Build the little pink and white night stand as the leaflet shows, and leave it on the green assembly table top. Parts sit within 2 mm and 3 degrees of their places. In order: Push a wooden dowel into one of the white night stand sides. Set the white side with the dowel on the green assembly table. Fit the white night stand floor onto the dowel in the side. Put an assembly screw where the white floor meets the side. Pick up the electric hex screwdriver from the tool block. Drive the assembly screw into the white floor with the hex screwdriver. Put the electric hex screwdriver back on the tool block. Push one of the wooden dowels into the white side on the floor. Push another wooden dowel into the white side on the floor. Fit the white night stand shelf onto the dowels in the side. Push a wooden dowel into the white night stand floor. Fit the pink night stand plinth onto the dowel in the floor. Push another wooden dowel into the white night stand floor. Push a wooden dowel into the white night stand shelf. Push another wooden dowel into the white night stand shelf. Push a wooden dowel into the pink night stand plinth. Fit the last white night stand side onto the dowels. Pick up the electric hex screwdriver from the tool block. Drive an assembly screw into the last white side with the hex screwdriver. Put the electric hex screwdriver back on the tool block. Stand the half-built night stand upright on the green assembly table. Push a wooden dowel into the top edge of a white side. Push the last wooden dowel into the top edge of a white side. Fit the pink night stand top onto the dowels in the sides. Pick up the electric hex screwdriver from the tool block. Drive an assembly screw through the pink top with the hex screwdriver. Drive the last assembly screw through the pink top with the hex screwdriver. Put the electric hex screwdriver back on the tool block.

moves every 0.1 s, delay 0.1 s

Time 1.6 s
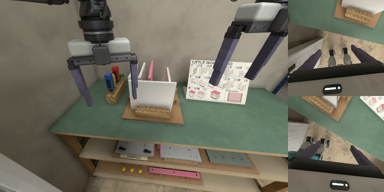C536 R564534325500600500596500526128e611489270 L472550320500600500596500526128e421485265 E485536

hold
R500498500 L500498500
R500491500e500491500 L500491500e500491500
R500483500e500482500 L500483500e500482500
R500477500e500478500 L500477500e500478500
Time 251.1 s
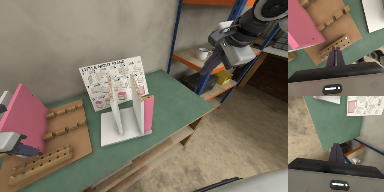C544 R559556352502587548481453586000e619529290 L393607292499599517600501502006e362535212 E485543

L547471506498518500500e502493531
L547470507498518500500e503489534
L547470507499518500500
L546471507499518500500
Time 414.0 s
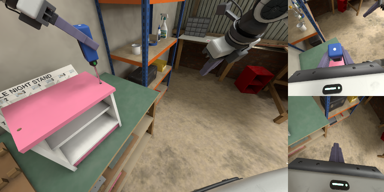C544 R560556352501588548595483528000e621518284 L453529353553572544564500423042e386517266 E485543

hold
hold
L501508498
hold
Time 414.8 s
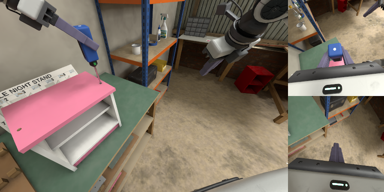C544 R560556352501588548595483528000e621518284 L453529353553572544564500423042e386517265 E485543

L501508498
hold
hold
hold
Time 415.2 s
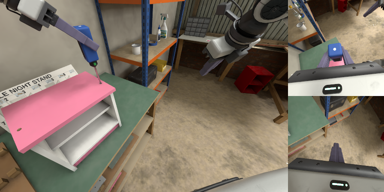C544 R560556352501588548595483528000e621518284 L453529353553572545564500423042e386517265 E485543

hold
L501508498
hold
hold
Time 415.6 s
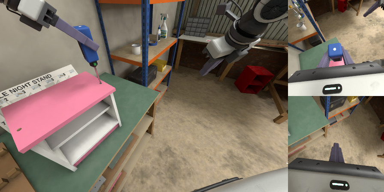C544 R560556352501588548595483528000e621518284 L453529353553572545564500423042e385518265 E485543

hold
hold
L501508499
hold
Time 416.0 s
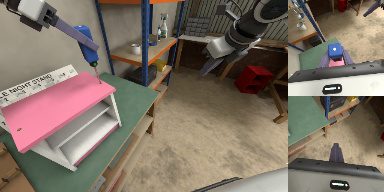C544 R560556352501588548595483528000e621518284 L453530353553572544564500423042e385518265 E485543

hold
hold
hold
L502508498
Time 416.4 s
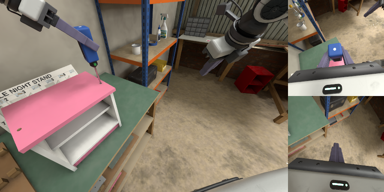C544 R560556352501588548595483528000e621518284 L453530353553572545565500424042e385518265 E485543

hold
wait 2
L501509498
hold
hold
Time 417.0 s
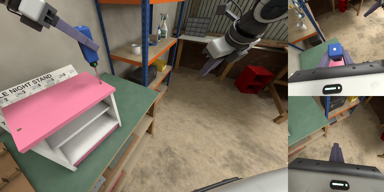C544 R560556352501588548595483528000e621518284 L453530353553572545565500424042e385518265 E485543

hold
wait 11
L501504498499503501500
L500498498500501500500
L500494499e501494499
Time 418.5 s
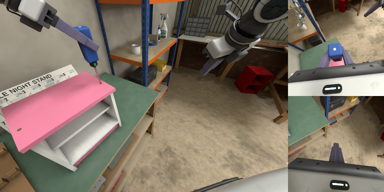C544 R560556352501588548595483528000e621518284 L453530353553572546565501424042e385518264 E485543

L500488499
L501477498500501501500
L501467498
L500482499
